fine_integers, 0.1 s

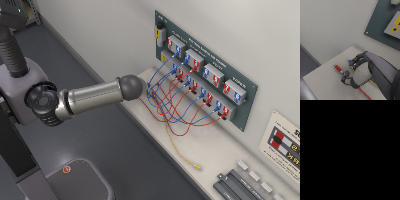R 500 -5 30, -12 52 -85, 97 22 0, 10, tips 14 24 91, 15 55 91, 5 37 63, -9 34 55. Base. Camera -62 -953 1269, 36 52 -77, 80 -60 -4
50008,-458,2951,-16595,-20840,-4756,971,1440,2371,9069,1469,5524,9145,493,3680,6258,-865,3350,5549,0,0,0

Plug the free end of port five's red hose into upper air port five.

49728,1687,1166,-16882,-20633,-4841,973,1450,2453,9071,1464,5512,9218,489,3685,6254,-868,3350,5539,3,-3,0
